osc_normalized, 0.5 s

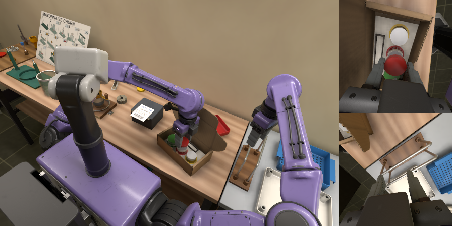R 441 -342 204, 0 0 -100, 94 -35 0, 49. L 367 -105 88, 0 0 -100, -97 23 0, 47. Base. Camera -111 -313 721, 63 37 -69, 56 -83 6

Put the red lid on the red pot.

[0.000, 0.000, 0.000, 0.000, 0.000, 0.000, -0.05, -0.003, -0.002, -0.145, 0.000, 0.000, 0.000, 0.06, 0.000, 0.000, 0.000]
